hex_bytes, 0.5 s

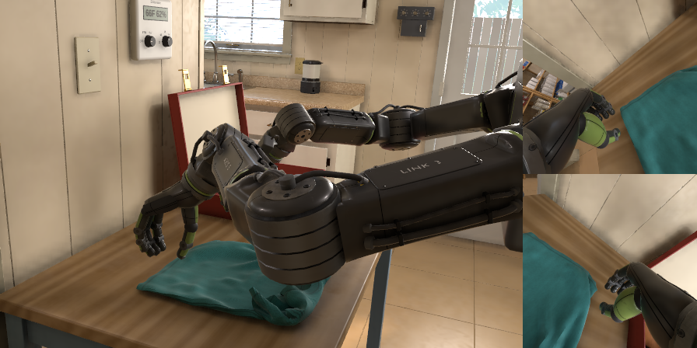R -35 362 1012, -4 100 2, -92 -4 38, 27, tips 15 26 124, 21 67 126, 4 68 125, -12 68 121, -28 71 109. L -141 364 792, -4 100 0, 92 4 -38, 27, tips 15 -26 124, 21 -68 125, 4 -68 125, -13 -68 121, -28 -71 109. Base. Camera 461, 1 27 96, 100 -4 0

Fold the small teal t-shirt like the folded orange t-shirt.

8058238158087FF800B938008008008008008008008008008008008008008008007F77DB8107F380A800B6A800800800800800800800800800800800800800800800A328177F4
